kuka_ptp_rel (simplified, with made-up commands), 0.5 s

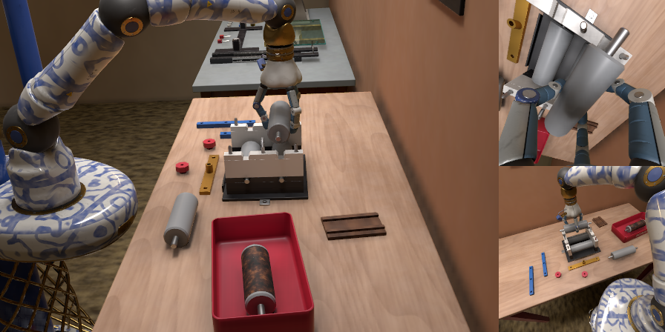R joints -8 42 47 73 -31 77 34, 506 308 144, 1 -1 -100, 94 34 0, 62, tips 0 -36 149, 33 23 147, -35 21 147. Torso joints 467. Base. Camera 934 -811 627, -38 81 -44, 92 39 -6

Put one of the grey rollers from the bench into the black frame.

PTP_REL {A1 -0.70, A2 1.01, A3 -0.74, A4 0.41, A5 -1.00, A6 -0.93, A7 -0.39}
GRIP(46.7)
